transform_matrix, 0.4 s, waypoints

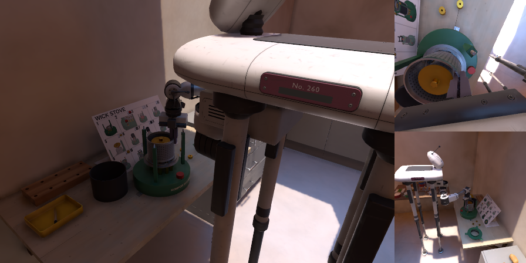R 541 -159 207, 0 -1 -100, -87 -49 0, 3. Base. Camera -98 585 725, 52 -74 -44, -81 -59 3
matrix: 0.488 -0.873 -0.001 0.541 -0.873 -0.488 -0.008 -0.159 0.006 0.005 -1.000 0.207; gripper: 0.003
base: 0.000 0.000 0.000

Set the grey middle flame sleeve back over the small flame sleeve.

matrix: 0.488 -0.873 0.000 0.541 -0.873 -0.488 -0.007 -0.160 0.006 0.003 -1.000 0.202; gripper: 0.000
